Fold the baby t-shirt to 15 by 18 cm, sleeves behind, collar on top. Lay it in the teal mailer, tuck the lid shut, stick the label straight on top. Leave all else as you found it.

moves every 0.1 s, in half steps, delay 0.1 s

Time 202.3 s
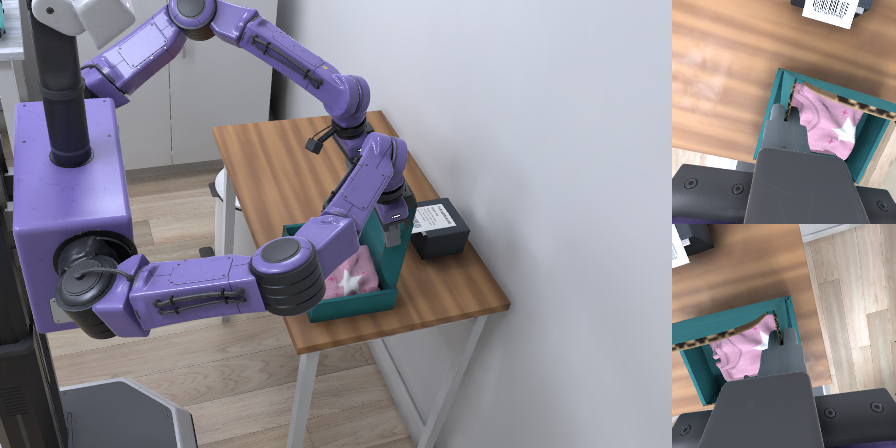C542 R560737503527596507526500404002e510684423 L544737550525596511540500408002e455667578

R479506494505500483500 L477506492506500481500
R471508490506500477500 L471510490506500477500
R467512490509500473500 L467512490509500473500
R463516489510500471500 L466516487510500469500e460464505
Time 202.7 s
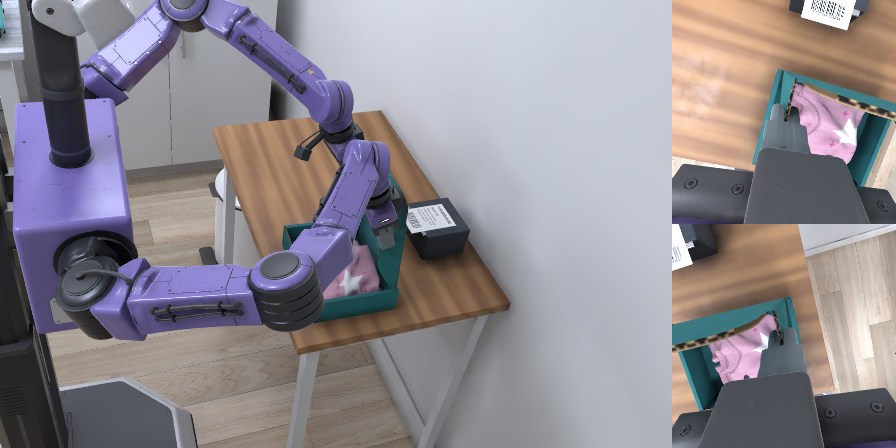C542 R557739501537592510526500403002e509685416 L540739549535592514540499408002e450662579

R461518489510500467500 L464518487510500467500
R461520489511500465500e492506456 L462522487511502465500
R459524488511498465500 L462526487511502463500
R461526489511498463500 L462528487511502463500
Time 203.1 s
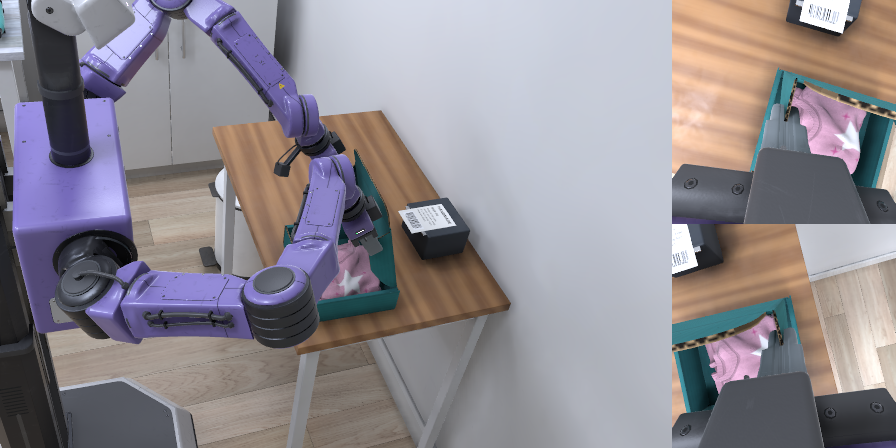C542 R551742499554583516526501404002e507685409 L535742547552583520540497408002e445656578

R461528489511500463500 L462530487511500463500
R463530489511500463500 L463532489513500466500
R465532489511500465500 L465534489511500465500
R469532492511500465500 L469534490511500465500
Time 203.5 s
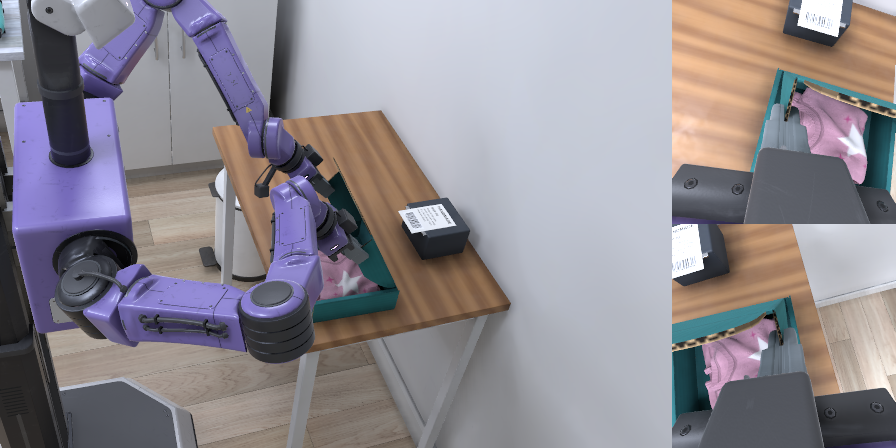C542 R545746498569570520527502404002e507687405 L529747546567570525539495408002e443652571

R473532493510500467500e509530498 L473534491510500467500
R475530493510500467500 L477534492510500467500e540524483
R477530494510500469500 L479534492508500469500e546538494
R481530494510500471500 L481532492508500471500e552554516
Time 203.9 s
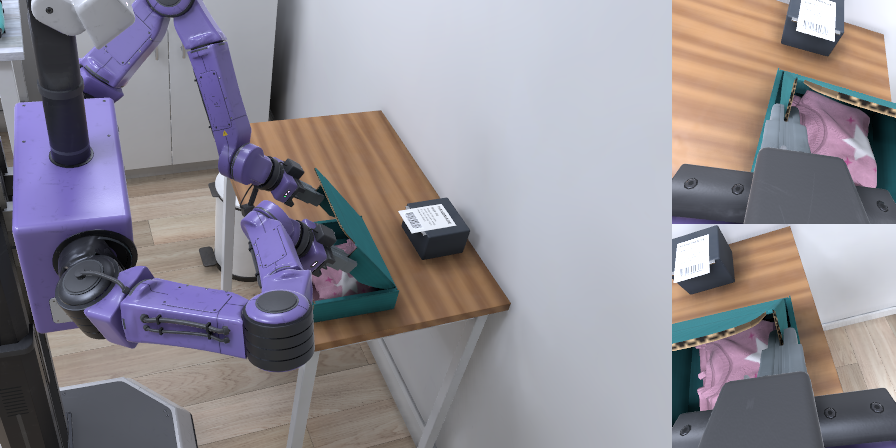C542 R541751496580555524527502404002e508692405 L525752545578555528538494408002e449655568

R483528495509500473500 L483530493507500473500e552568534
R484526497506500477500 L485528491506502477500e550588560
R486524497506500479500 L489526494506502479500e540604577
R490516500505500485500 L493518497505500485500e528588568
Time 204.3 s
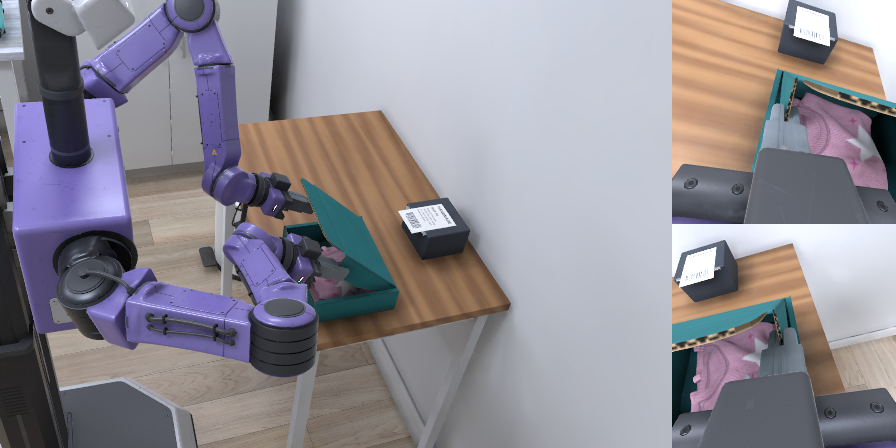C542 R539755495586543526527503404002e510697407 L522756543585543530537492407002e457667575

hold
hold
L500502500
hold
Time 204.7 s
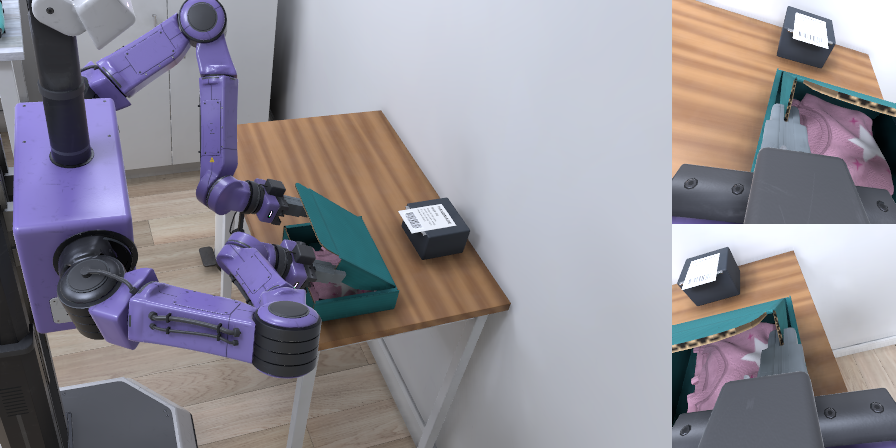C542 R538756495588539527527503404002e510698408 L522758543587539531536492407002e459674581

hold
R498504502499500496500 L498506500500500498500e503526519
R496510499501500492500 L498510498501500494500e506550534
R494514499502500488500 L496514497504502491500e507576546
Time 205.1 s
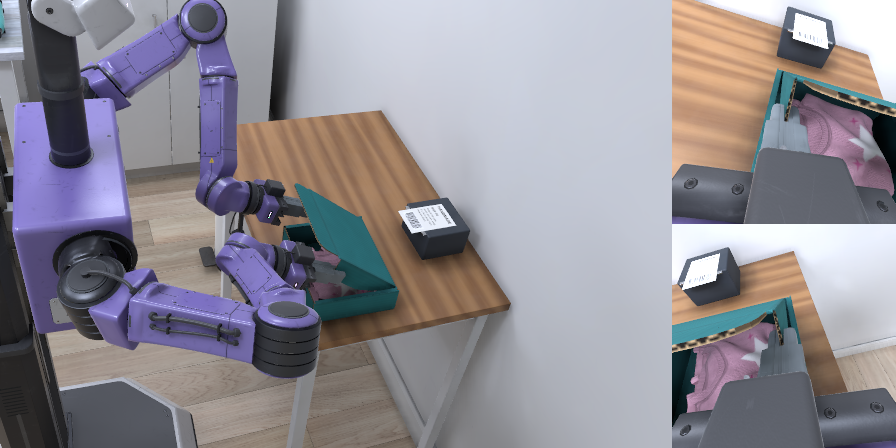C542 R538757495588538527527503404002e510699408 L522758543587538531536492407002e459675581

R494516501503500486500 L496518499505502487500e507588548
R494516501503500484500 L494518499505502487500e504592545
R494518501503498484500 L494520499505500487500e503590537
R494518499503498484500 L494520499505500487500e500588531
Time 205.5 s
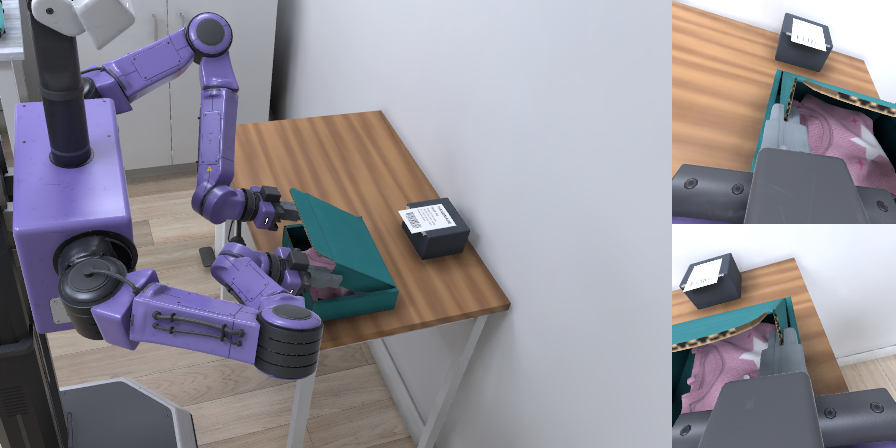C542 R537759495591530527528503404002e511703410 L521761543590530531535491407002e460691589

R494518499505498485500 L494520499505500487500e497584526
R494516501505500485500 L496520499505500487500e496578520
R496516501505500487500 L496518501507500487500e495566517
R496514501503500486500 L496516501504500489500e493560513
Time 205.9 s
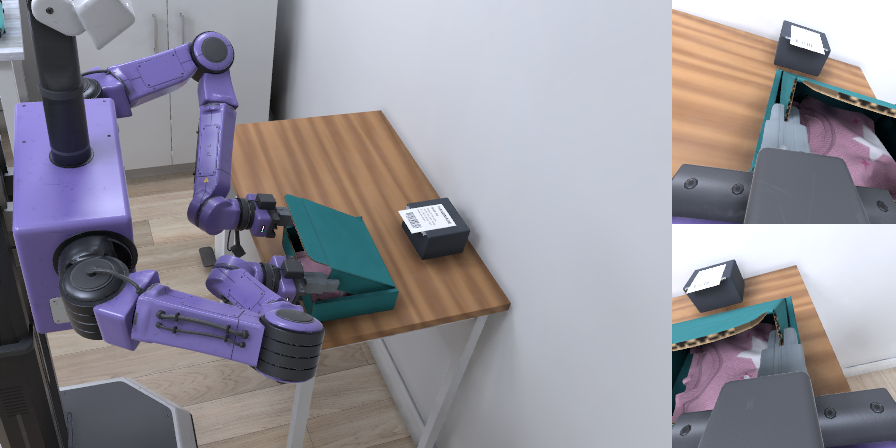C542 R536762495593522528528504404002e512708412 L520764543592522532535490407002e460703593

R498512502502500488500 L496514499504500491500e496546509
R498508502 L498510500e495532505
hold
hold
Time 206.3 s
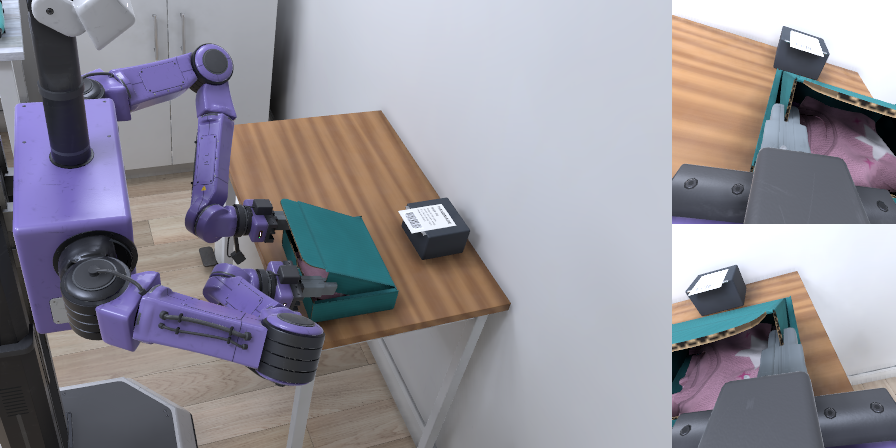C542 R535764495594518529528504404002e512711413 L520765543593517532535490407002e459709594

L500502500502500500500
hold
hold
hold
L500502500502500502512
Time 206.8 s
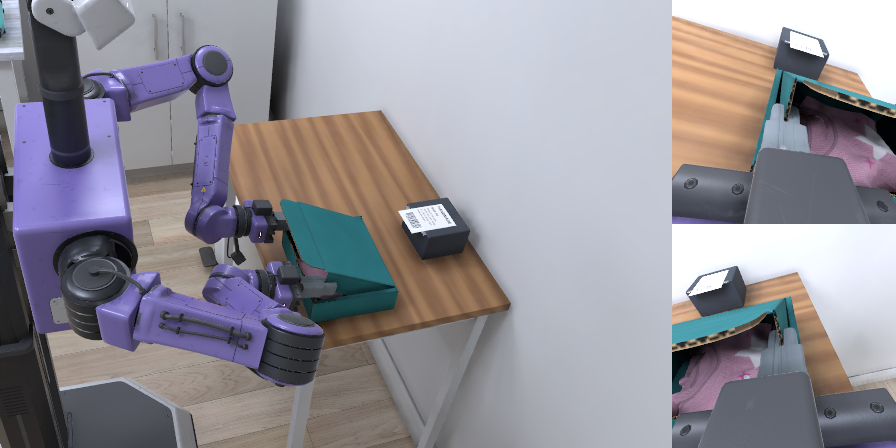C542 R535764495594517529528504404002e512711413 L520765543593517533535490407002e459710594

hold
hold
hold
hold
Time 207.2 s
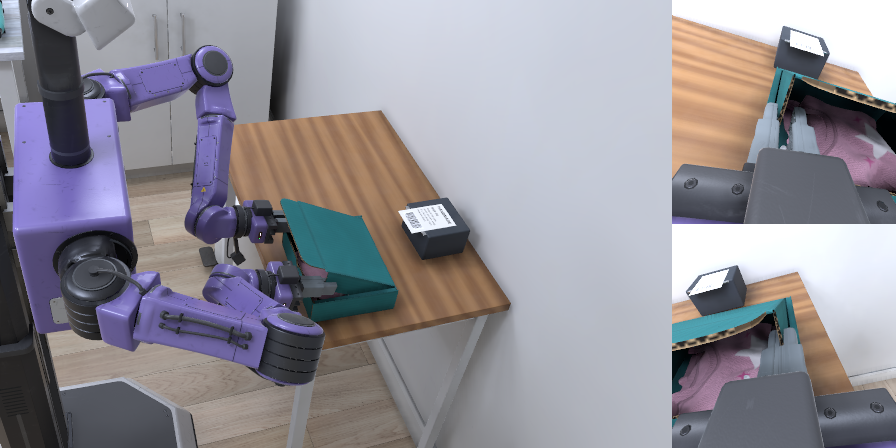C542 R535764495594518529528503404002e512711413 L520765543593518533535491407014e459709594

hold
L498500500
L483494495
L465490489e487522514
L461488493502502500500e480526519
L463492503506502503500e475522524
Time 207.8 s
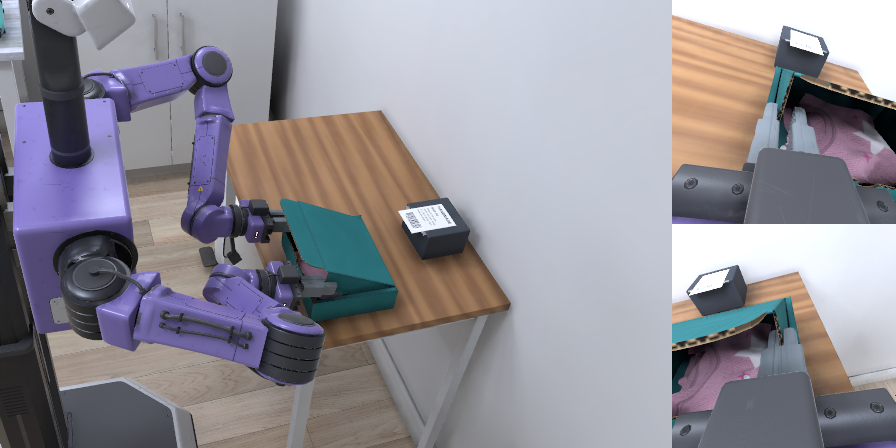C542 R535764495594518529529503404002e512710413 L516764542593518533535491407014e458712596

L468494529509502506500e463504536
L472498552512502510500e453478546
L479500569509502516500
L488500573504502521500
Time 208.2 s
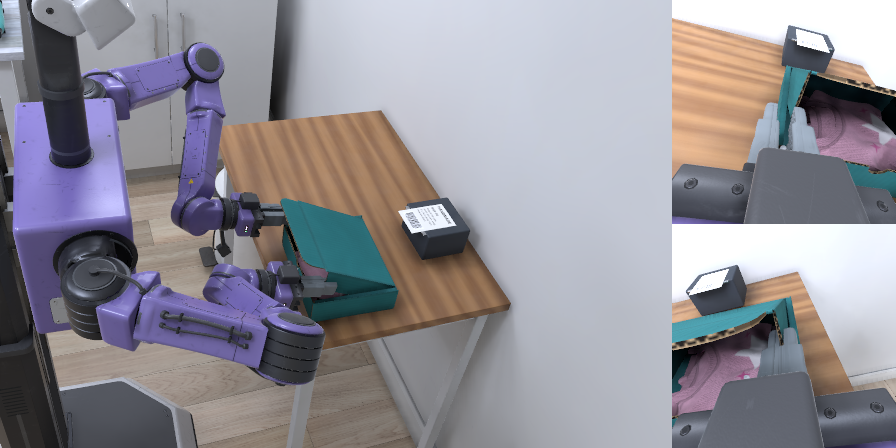C542 R535764495594518529529503404002e512710413 L511764548592521532534497406014e451710602

L502500574497500526500
L517498570493500527500
L526496558489500528500
L529494540487500528500
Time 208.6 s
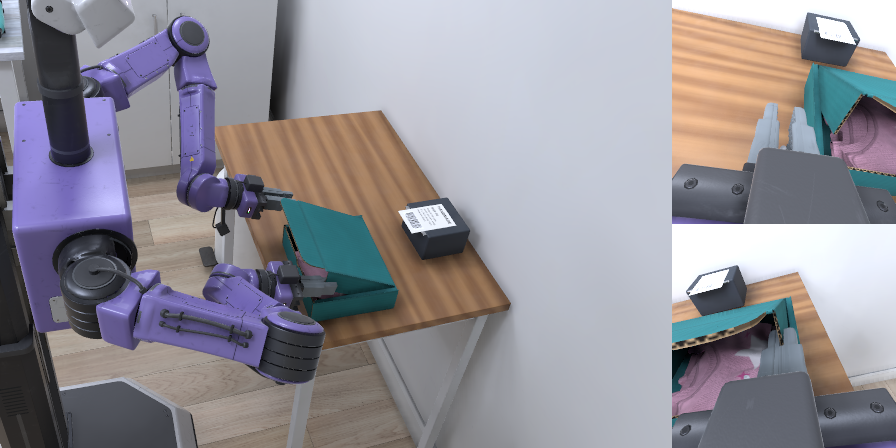C542 R535764495594518529529503404002e512710414 L513764559589534531533500406014e442698607

L530492524484500530500
R500502498500500498500 L528490515484502530500
L527486509483502527500
R500504498501500496500 L525484507483502527500
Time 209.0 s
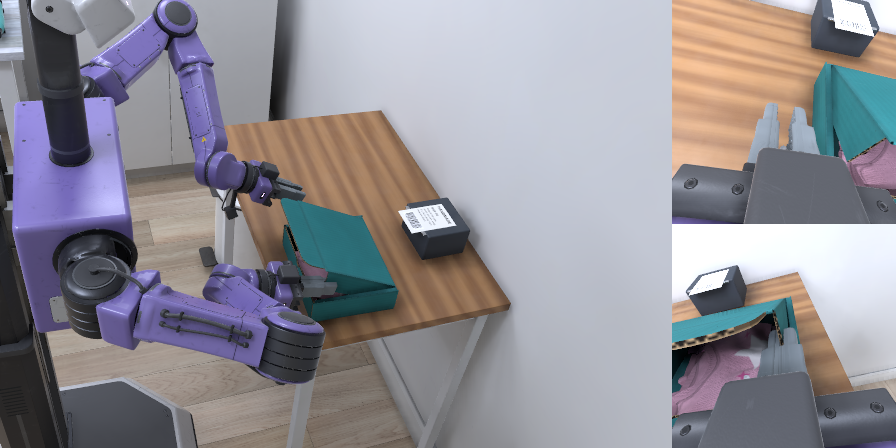C542 R535764495594517529529503404002e512711414 L517763562582550527533497406014e437690608

R500504500503500496500 L526482505481502527500e479452492
R500504500503500496500 L524480503481502525500e481452490
R500504500503500496500 L522478502483502525500
L518476501483502523500
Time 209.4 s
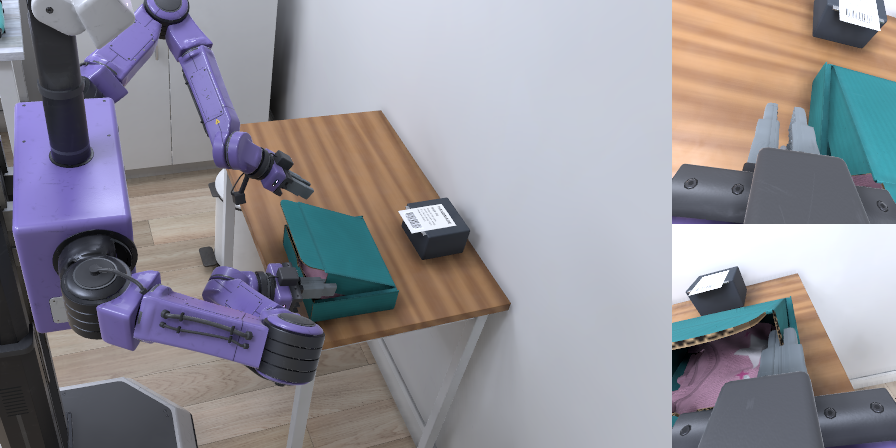C542 R535765495595515529529503404002e512712414 L521760563575563521533493406014e434683607

R498504500503500496500 L516476501485502524500
R498504500501500496500 L513476498486502522500
R498504500501500496500 L511476498486502520500
R498504500501500496500 L509476496486502520500
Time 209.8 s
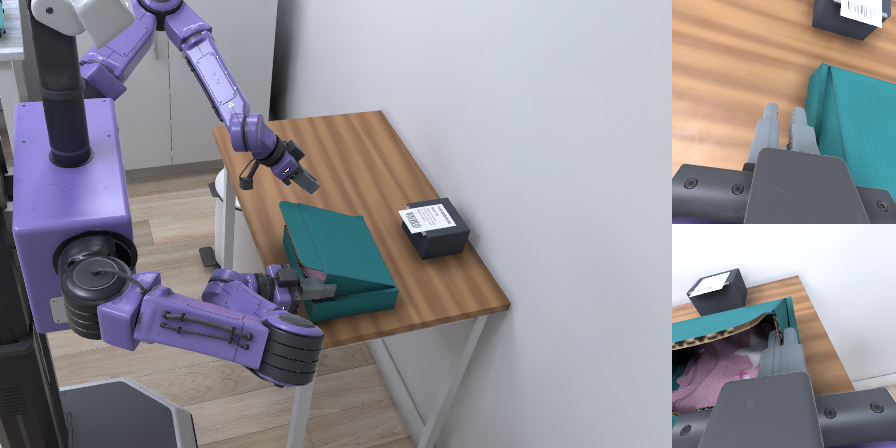C542 R535765495595513529529503404002e512713414 L523756563567573515533490406014e432678606

L507478495486502518500
R500502500 L507478495489502516500
hold
hold
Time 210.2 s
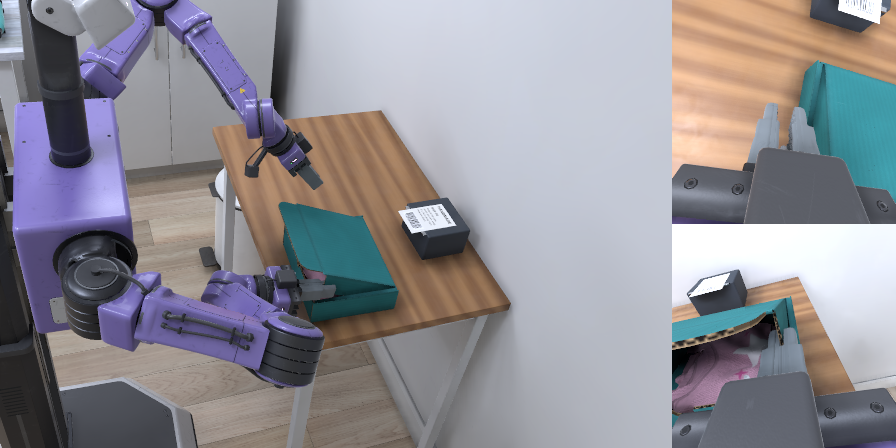C542 R535766495595513529528503404002e512714414 L524753562560579510533487407014e431676605

hold
hold
hold
L508502491497502507540
L516506483491504513540
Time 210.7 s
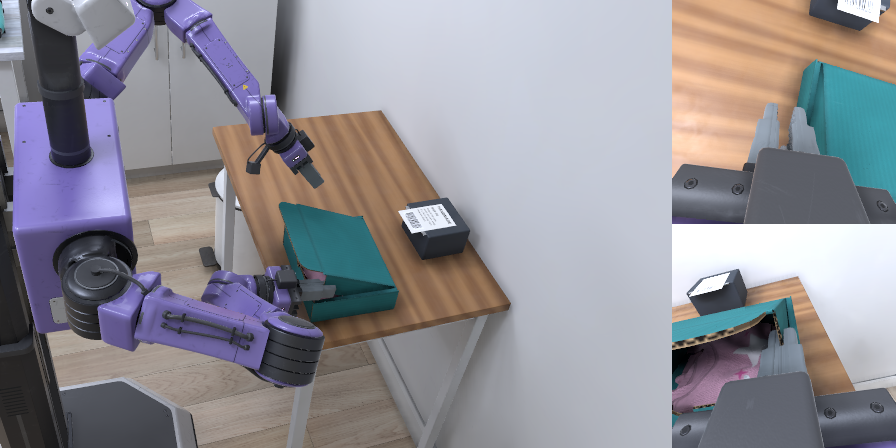C542 R535766495595513529529503404002e512714414 L525753562559580509533486407014e432675605

L524508472488506520540
L529510465485508524536
L534512460483508527500
L535512456480510531500
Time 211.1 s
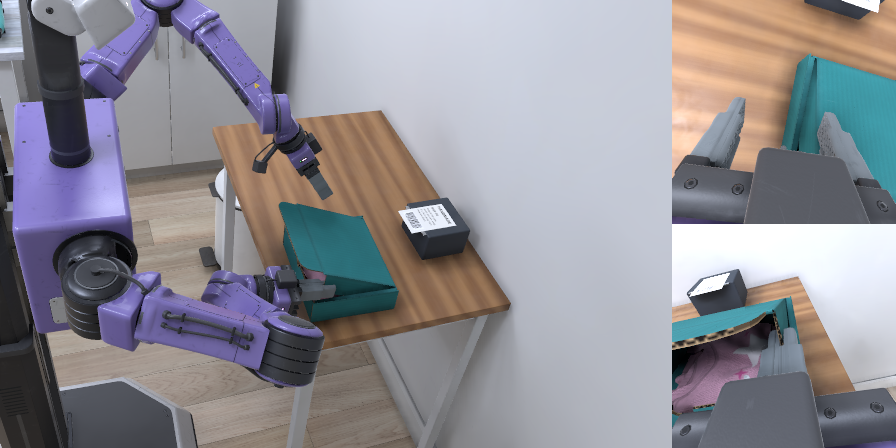C542 R535766495595513529529503404002e512714414 L528754558550586503532484407090e438675601

L538512452480510533500
L538512452480510533500
L538512450480510533500
L538512452480510533500
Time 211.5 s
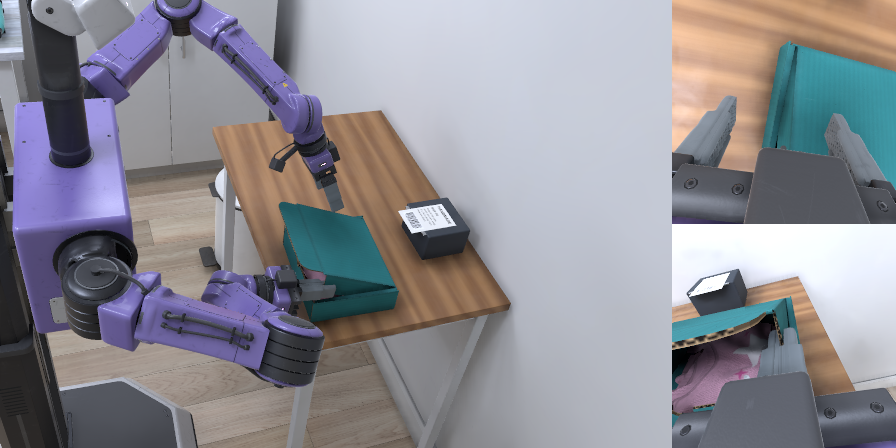C542 R535766495595513529528503404002e512714414 L534756551534594491530480407090e448678596

L535510454480510531500
L535510456480510529500e560546461
L530508461483508527500e554546461
L525506466483508523500
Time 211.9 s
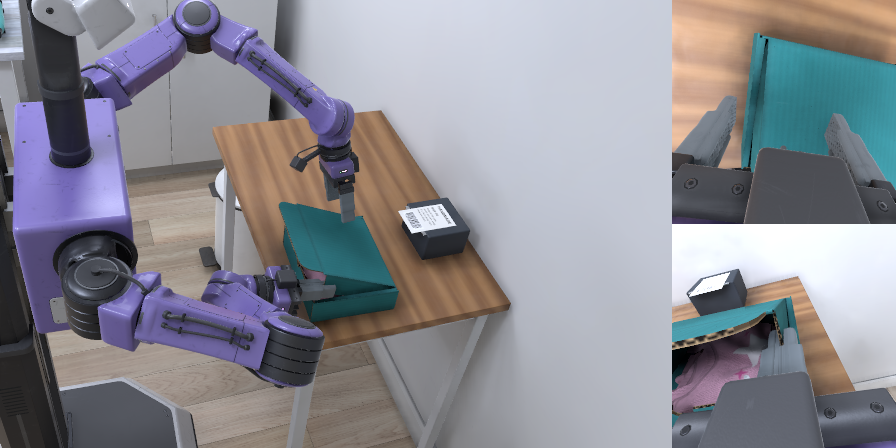C542 R535766495595513529528503404002e512714414 L540758544517596480529476408090e458685590

L517504477
hold
hold
hold
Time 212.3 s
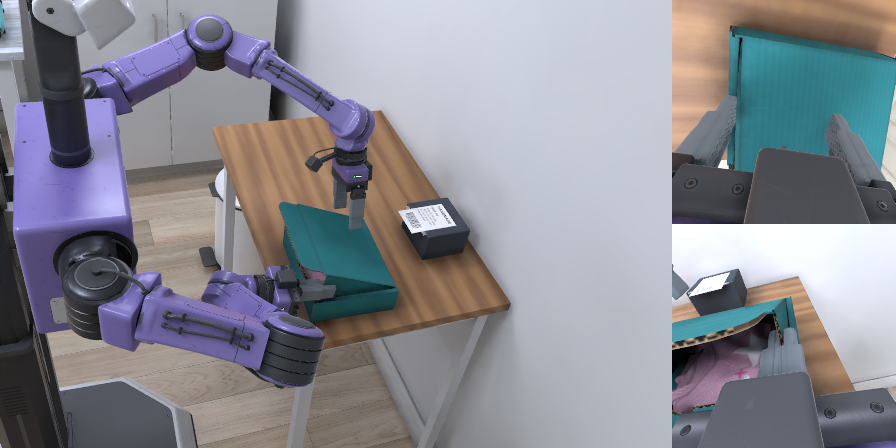C542 R535766495595513529528503404002e512714414 L542759541509596474529473408090e462688586

hold
hold
L502504500
L504508501
L504512501498500500500
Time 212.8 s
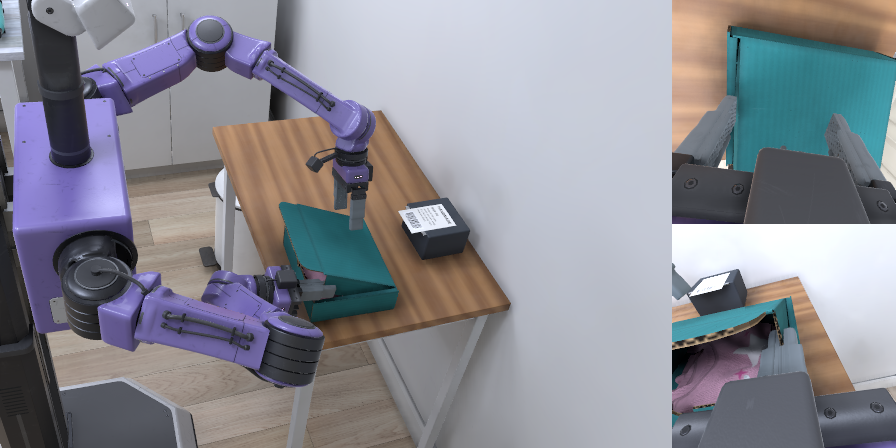C542 R535766495595513529528503404002e512714414 L542759541509596474529472408090e462689586

L504514503
L506514503496500499500
L506514503
L506516503
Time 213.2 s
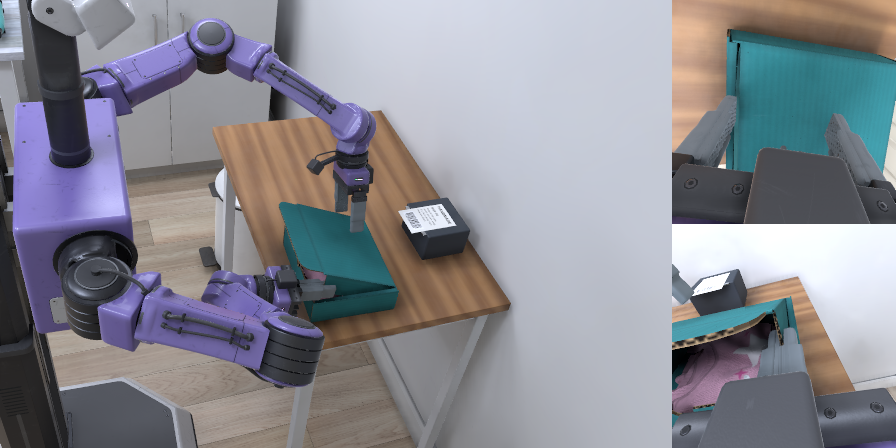C542 R535766495595513529528503404002e512714414 L543761541509596472529471409090e462690586

L506516501498500500500
L506514501498500500500
L504514501
L502512500498500500500
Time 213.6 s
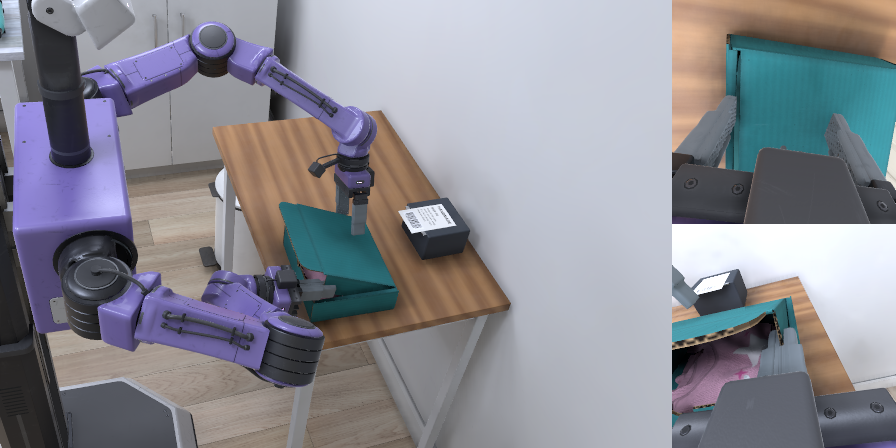C542 R535766495595513529528503404002e512714414 L544764541509595471529470409090e463692586

L502510502
L502508502
L502506500
L500506500
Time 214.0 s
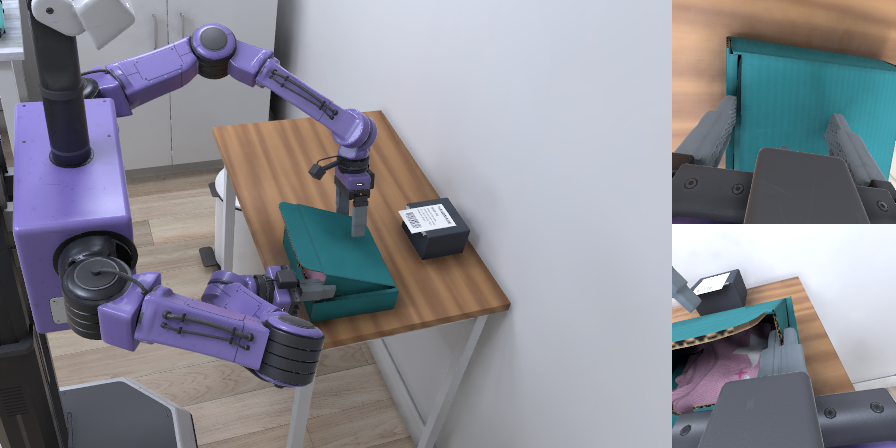C542 R535766495595513529528503404002e512714414 L544765541509595471529469409090e463693586

L500506500
L500506500
L500506500
L500506500
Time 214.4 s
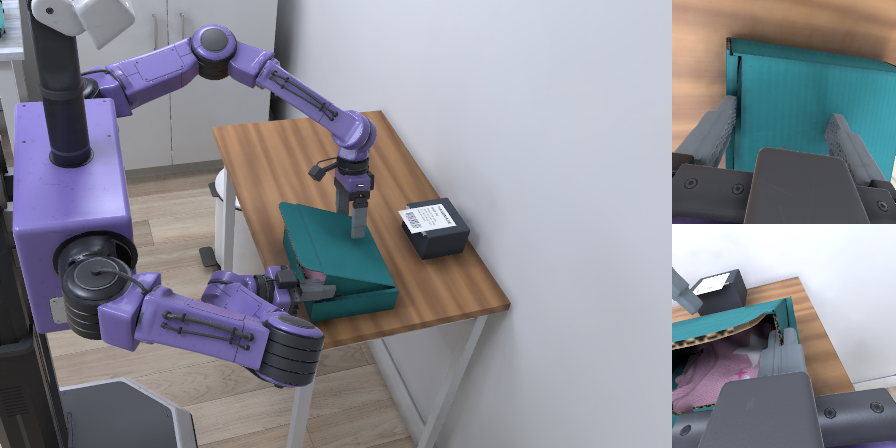C542 R535766495595513529528503404002e512714414 L544766541509595471529469409090e463693586

L500506500
L500506500
L500506500
L498506500
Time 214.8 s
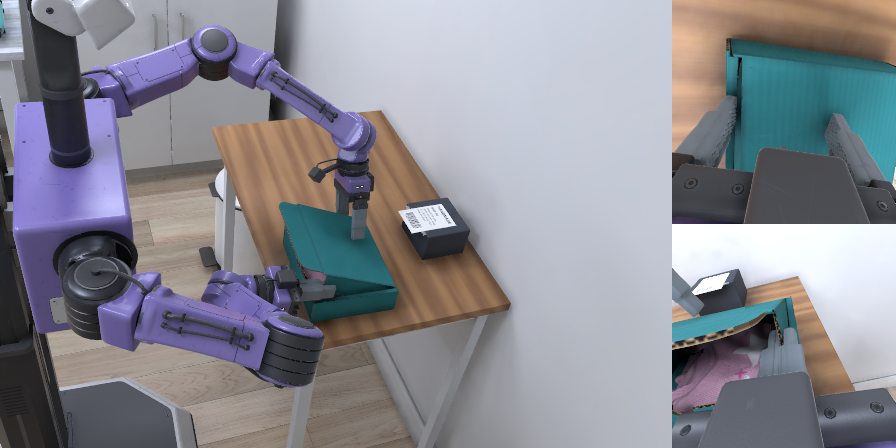C542 R535766495595513529528503404002e512714414 L545767541509595471529470409090e463693586

L498508500
L498510500
L498512500
R500500500500500500500 L500500500
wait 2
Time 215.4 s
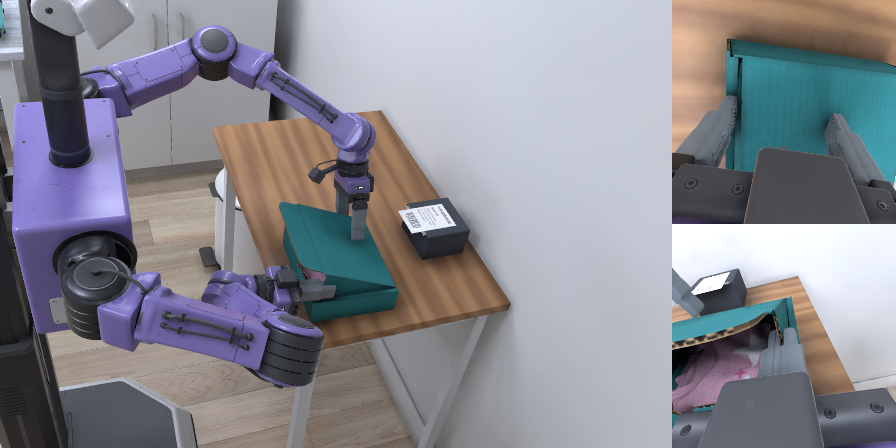C542 R535766495595513529529503404002e512714414 L544767541509595471529470409090e464693586

hold
hold
hold
R500500500500500500514 L498502500
L498504500
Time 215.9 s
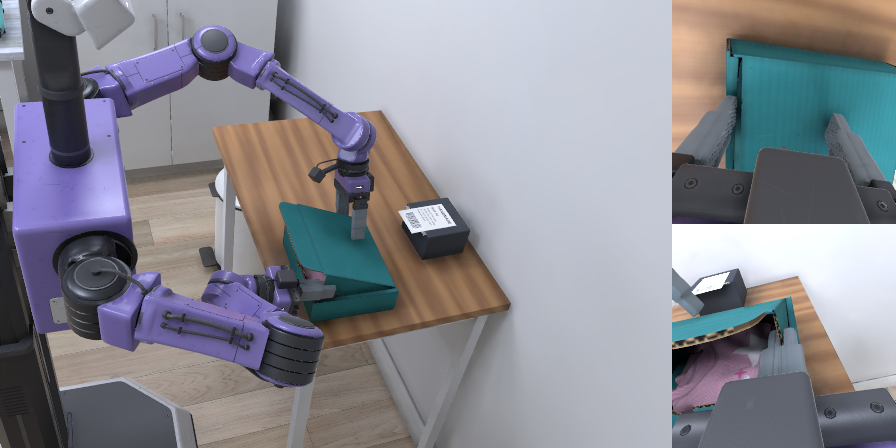C542 R535766495595513529528503404010e512713414 L544767541509595471529470409090e463693586

L498506500
R498500500 L500508500
R487498495
R473494491
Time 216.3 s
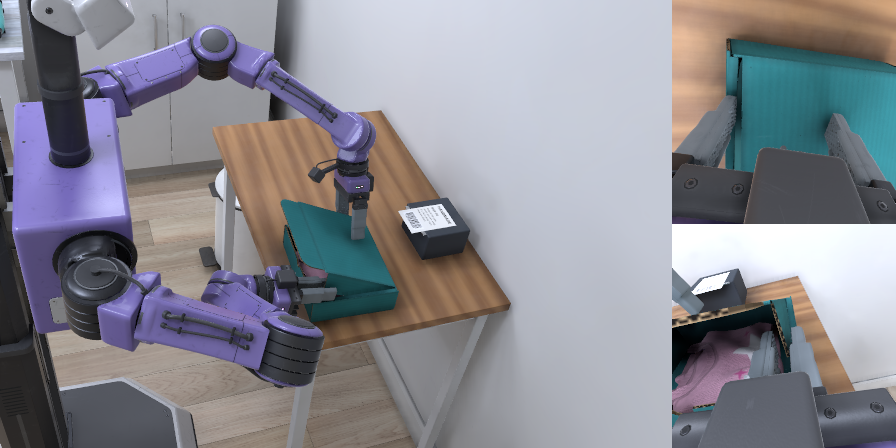C542 R535766494595513529528503404016e512714414 L544767541509595471529469409090e463693586

R463492489
R459492488
R461494493
R465496500500500502500
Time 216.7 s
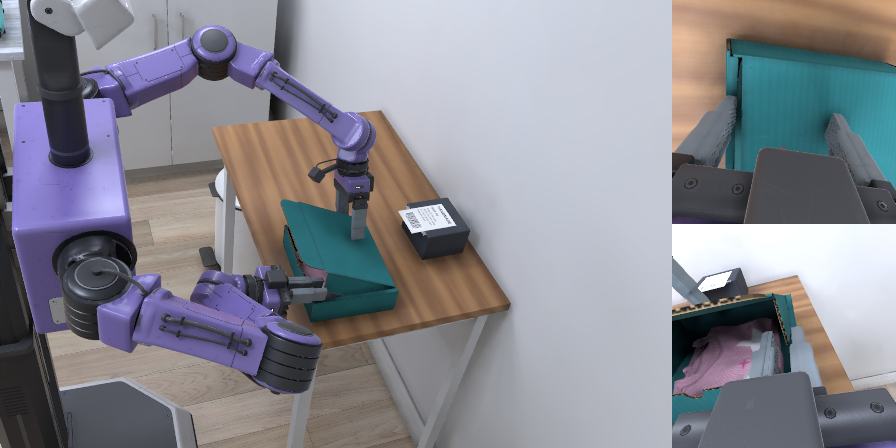C542 R529764493595513529528503404016e512716413 L544767541509595471529469409090e463693586

R465500512498500502500
R466502528495498503500
R463502546495498503500
R463502558495498503500
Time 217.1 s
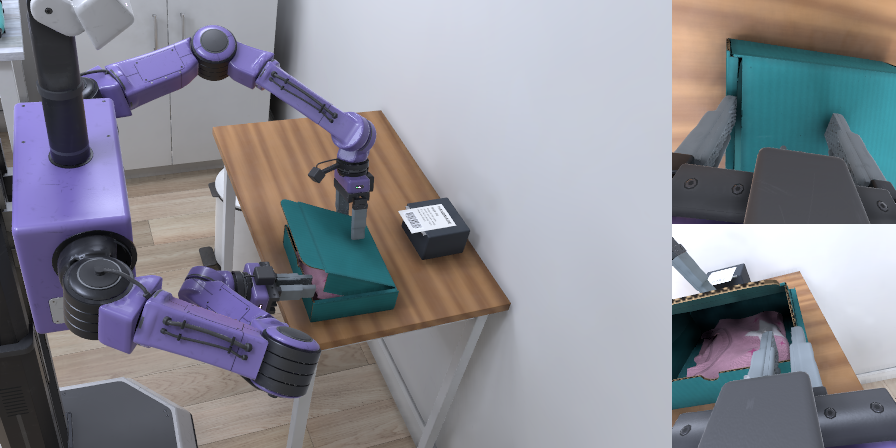C542 R523764496595515529529501404016e512721415 L544767541509595471529469409090e463693586

R459502566495498503500
R456500569495498505500
R453498566494498511500
R449496564493500515500e484558552
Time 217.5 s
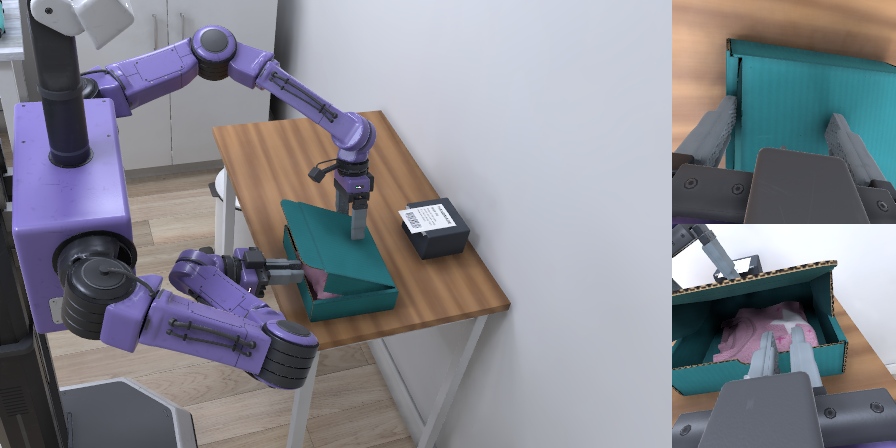C542 R517764505594517529530500404016e511726422 L544767541509595471529469409090e463693586

R448490561494500519500e477564547
R446482561494500523500e473568546
R449476555493498525500e467568543
R452470550491498525500e462570540
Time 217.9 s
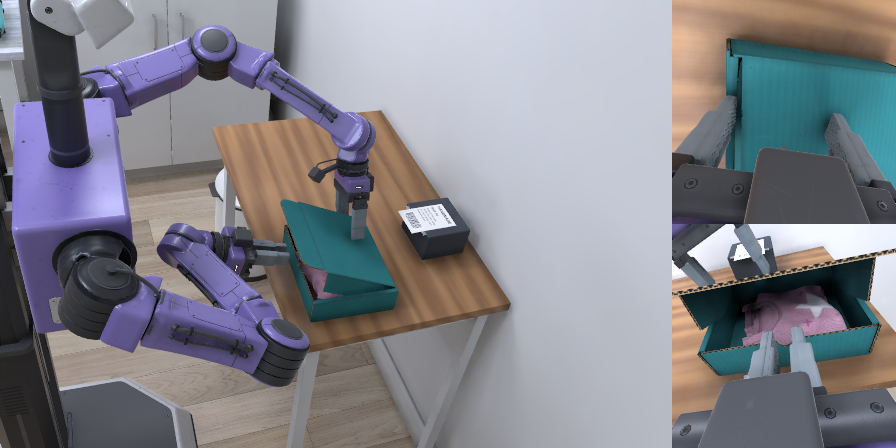C542 R508762516591530528530500404016e507739432 L544767541509595471529469409090e464693586

R464470538492500523500e461566533
R475470526494500523500e465556526
R487472516494500523500e468548518
R492472511494500523500e469542514
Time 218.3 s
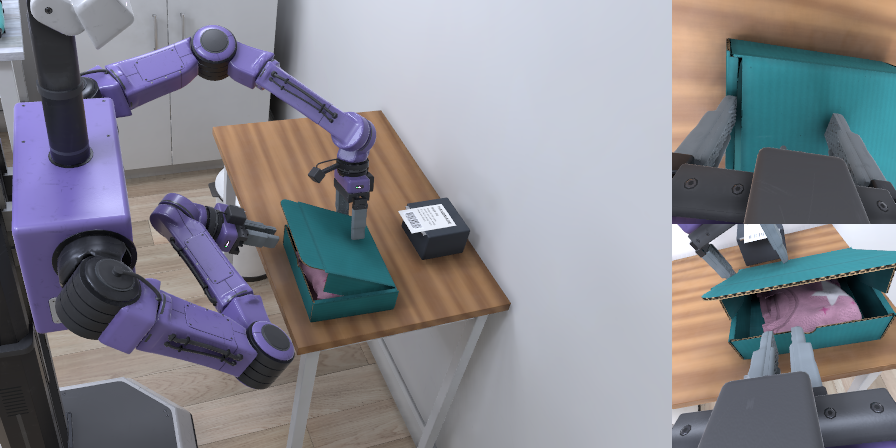C542 R503757521586543527530499405016e501748437 L544767541509595471529469409090e464693586

R497474506494500521500e469538514
R497474506494500519500e468536516
R497476504494500519500e464540520
R499476504494500519500e455546524
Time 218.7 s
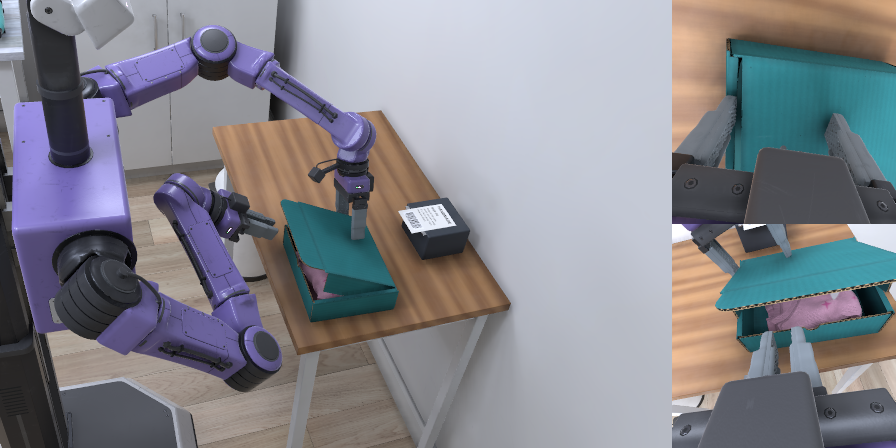C542 R502753521581553525530500405016e496754439 L544767541509595471529469409090e463693586

R499476504495500517500e441554530
R500478502495500515500e426560535
R500480502495500513500e413564538
R502482498495500513500e407558541
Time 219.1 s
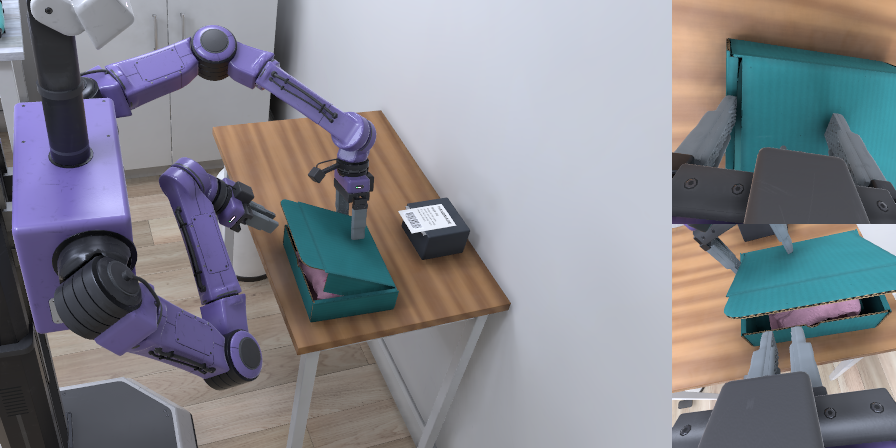C542 R502749522575561524530500405016e486763444 L544767541509595471529469409090e463693586

R504488499496500509500e429540531
Re458522518
hold
hold
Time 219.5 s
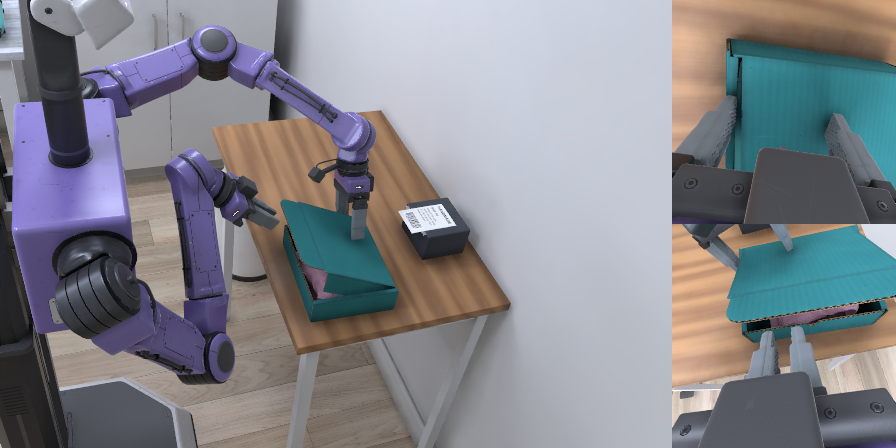C542 R502748522573565523530500405016e477768448 L544767541509595471529469409090e464693586

hold
hold
R506498501500500502500
R511496504499500504500
R519494506497500506500e488500518
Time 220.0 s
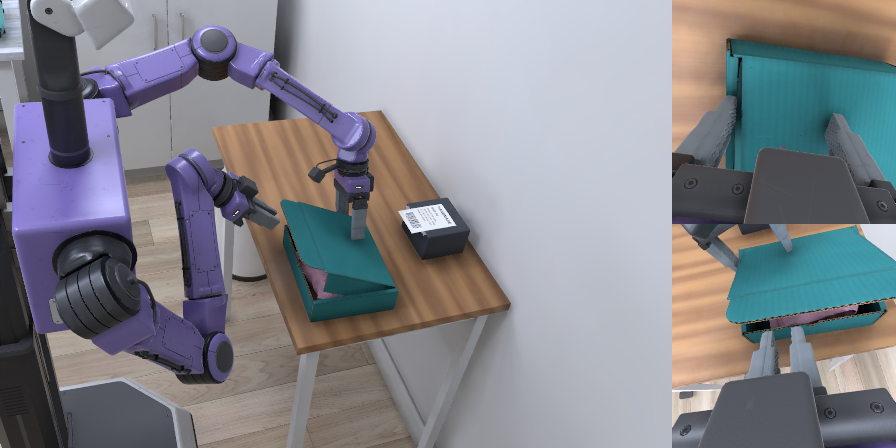C542 R503748522572565523530500405016e477768449 L544767541509595471529469409090e463693586

R523492506497500507500
R525492507496500509500
R525490509498500510500
R523490508499500508500
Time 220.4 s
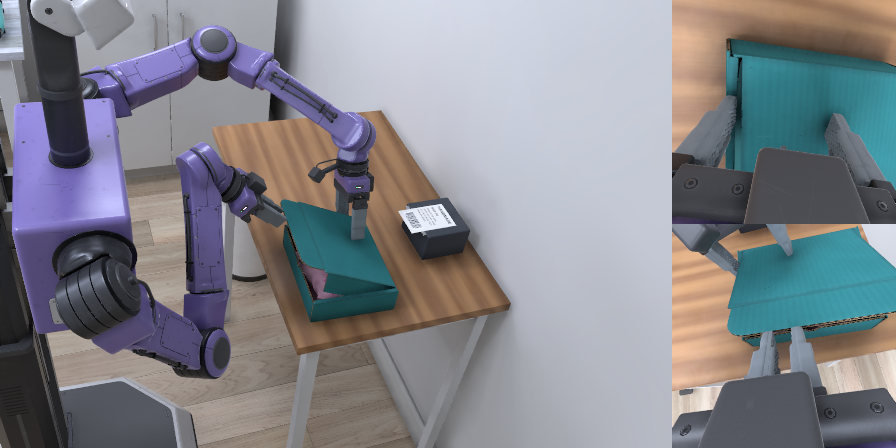C542 R506746523569569522530499405016e475768452 L544767541509595471529469409090e463693586

R521492508499500506500
R513500505
R506510501
R498520498500500502500
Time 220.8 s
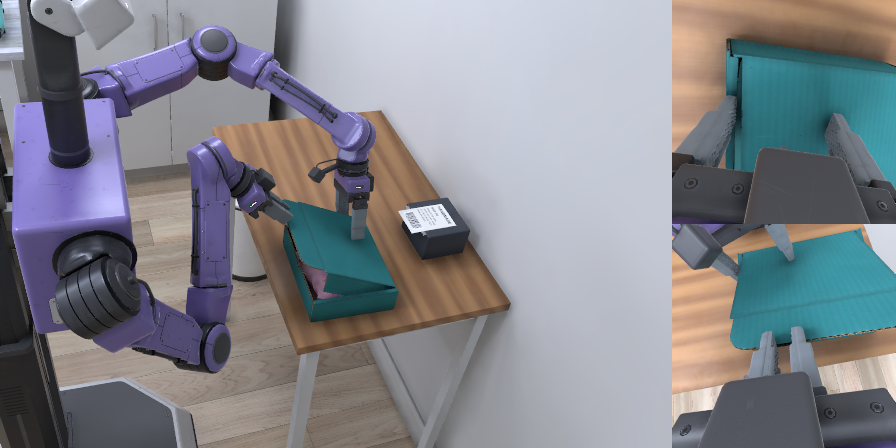C542 R509746524567571521530500405016e475767454 L544767541509595471529469409090e463693586

R493528497
R493534497
R493538497
R494538497
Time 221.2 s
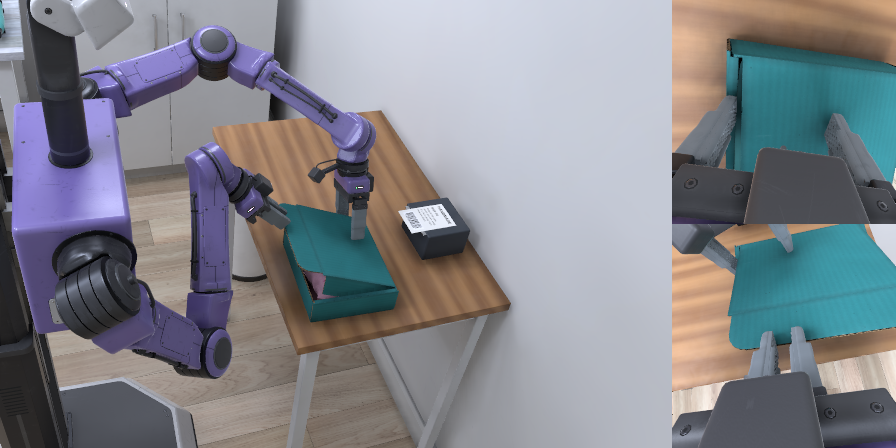C542 R507750523567571521531500405016e476768451 L544767541509595471529470409090e464693586

R498538498
R502536500
R504534501
R507532503
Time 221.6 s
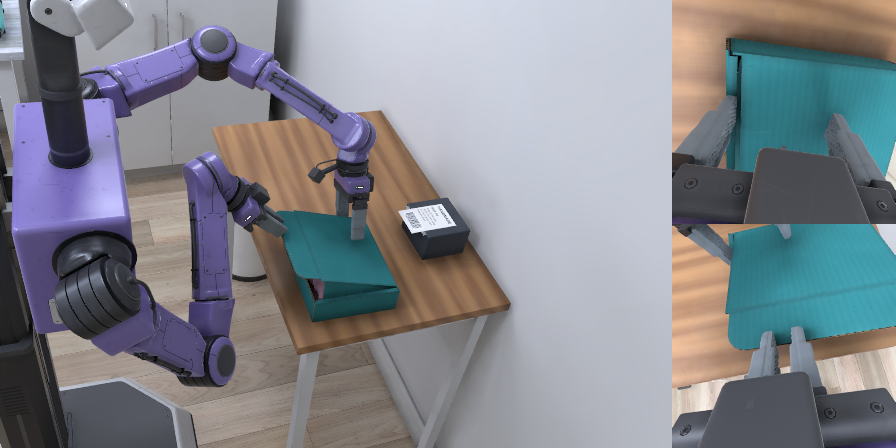C542 R506755523567571521530500405016e478768447 L544767542509595472529470409090e464693586

R509530504
hold
R507514503
hold
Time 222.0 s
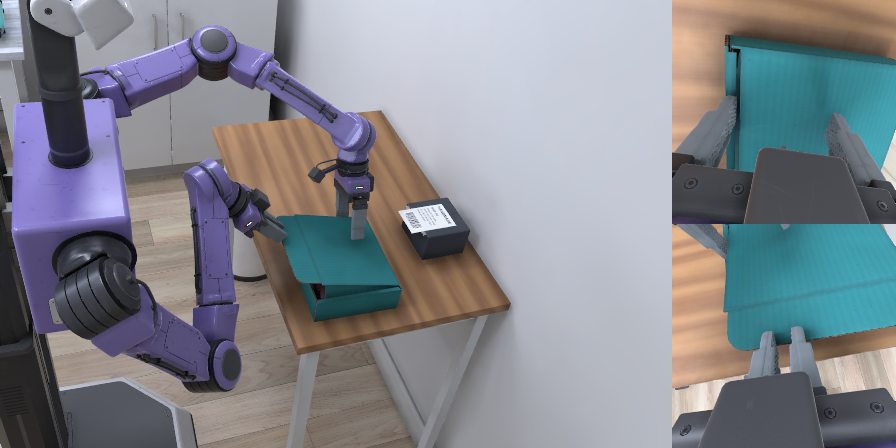C542 R507758523567571521531500405016e481767444 L545767542509595472528470409090e464693586

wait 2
R506504501
R504504501 L498504498
R502502500 L500496500
L500484502
L503478505498498500500
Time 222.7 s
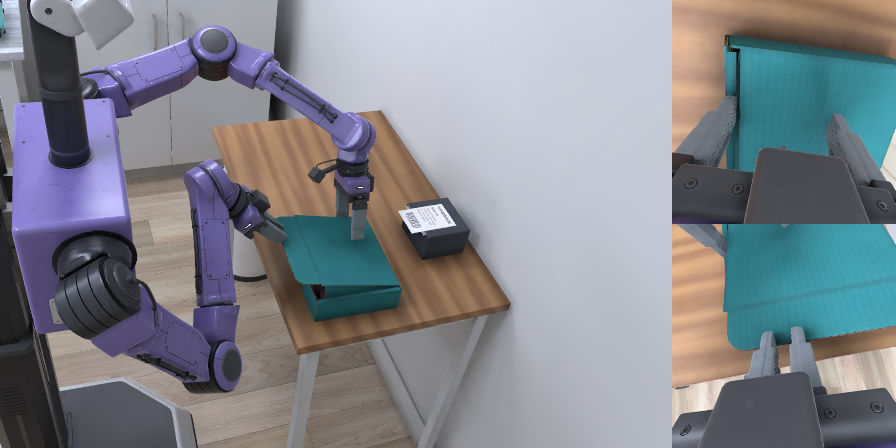C542 R507759523567572521531500405016e481767443 L544767542509595472528470409090e464693586

R500500500 L509478506
L517484507503498494500
L525492509505500493500
L537498509508500489500
